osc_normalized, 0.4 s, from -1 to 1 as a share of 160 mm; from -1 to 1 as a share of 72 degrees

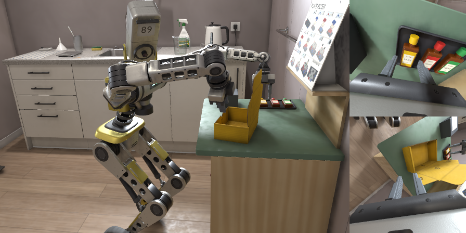R 499 -221 999, 0 57 -82, 0 82 57, 28. L 549 380 847, 10 -33 -94, 96 29 0, 54. Base. Camera 757 -1172 1348, -40 84 -37, 91 41 -4

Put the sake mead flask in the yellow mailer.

[0.000, 0.000, 0.000, 0.000, 0.000, 0.000, 0.48, 0.001, 0.001, -0.146, 0.000, 0.003, 0.001, 0.17, 0.000, 0.000, 0.000]
